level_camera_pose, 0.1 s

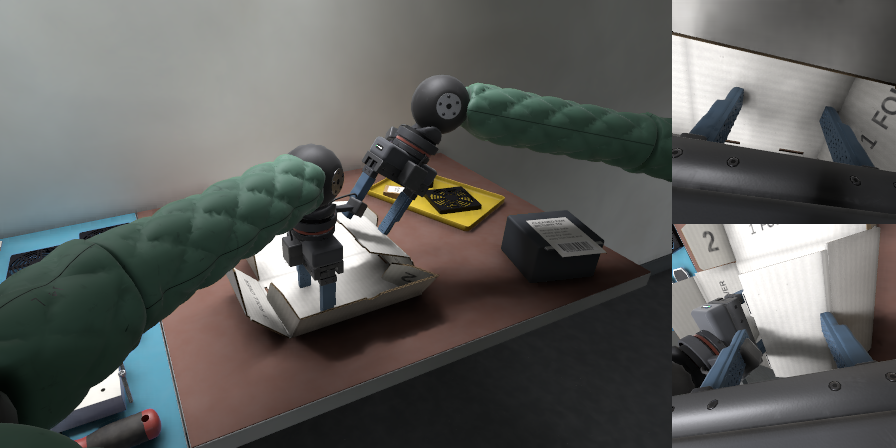R 51 382 673, -52 82 -25, 74 57 36, 73. L -34 483 602, 0 100 0, 43 0 -90, 80. Base. Camera 1317, 0 50 86, 100 0 0
R513596418448582475574557536073 L492621400500600500543500410080 B500500500

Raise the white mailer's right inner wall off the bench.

R513598418448582475574557535074 L492623400500600500543500410080
